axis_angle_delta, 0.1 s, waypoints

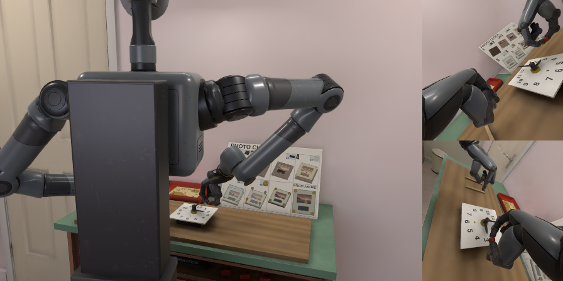R 372 -130 919, 0 0 -100, 75 66 0, 0, tips 17 33 107, 25 56 108, 6 44 65, -13 41 58. L 440 84 913, 33 -26 -91, -71 56 -42, 0, tips 23 -44 81, 24 -48 124, 6 -44 75, -13 -40 66. Base. Camera -789 -277 1406, 97 12 -21, 13 -99 1

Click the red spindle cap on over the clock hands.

right position: 1.3 2.1 0.6; rotation: 0.08 -0.62 -0.78 0.3; gripper: 0.0; thumb: 0.2 0.6 -0.2; index: 0.0 -0.5 -0.3; middle: 0.0 0.1 -0.1; ring: 0.0 0.0 0.0
left position: -0.1 0.0 0.0; rotation: -0.47 0.87 -0.17 0.1; thumb: 0.0 0.0 0.0; index: 0.0 0.0 0.0; middle: 0.0 0.0 0.0; ring: 0.0 0.0 0.0
base: 0.0 0.0 0.0
